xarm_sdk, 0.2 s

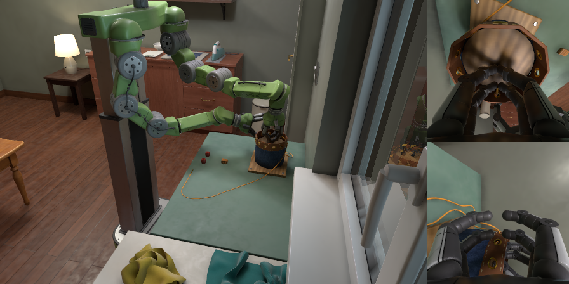R 587 147 932, 91 32 -26, 24 8 97, 14, tips 18 -15 131, 18 15 130, -18 15 130, -18 -15 131. L 615 54 936, -9 22 -97, -94 -35 0, 0, tips 19 4 147, 18 -7 148, -18 -9 148, -18 7 148. Base. Camera 818 -1249 1638, -30 82 -49, 94 35 0
right.set_servo_cartesian([587.1, 146.6, 932.1, 104.9, -0.3, 109.1])
right.set_gripper_position(96)
right.move_thumb(18.4, -15.5, 130.7)
right.move_index(18.4, 14.7, 130.5)
right.move_middle(-18.4, 14.7, 130.4)
right.move_ring(-18.4, -14.7, 130.6)
left.set_servo_cartesian([614.9, 54.2, 935.7, 179.9, 13.9, -69.3])
left.set_gripper_position(0)
left.move_thumb(18.6, 4.0, 147.4)
left.move_index(18.4, -6.7, 147.6)
left.move_middle(-18.4, -8.7, 148.0)
left.move_ring(-18.4, 7.3, 147.9)
base.move(0.0, 0.0, 0.0)

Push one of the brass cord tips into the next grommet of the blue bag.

right.set_servo_cartesian([588.0, 142.8, 930.8, 104.9, -0.3, 109.1])
right.move_thumb(18.4, -15.6, 130.0)
right.move_index(18.4, 15.0, 130.6)
right.move_middle(-18.4, 15.0, 130.5)
right.move_ring(-18.4, -14.8, 130.7)
left.set_servo_cartesian([611.5, 61.2, 935.4, 180.3, 13.9, -69.2])
left.set_gripper_position(1)
left.move_thumb(18.6, -6.9, 142.4)
left.move_index(18.4, 9.9, 139.7)
left.move_middle(-18.4, 9.1, 139.8)
left.move_ring(-18.4, -10.2, 139.7)
base.move(0.0, 0.1, 0.0)
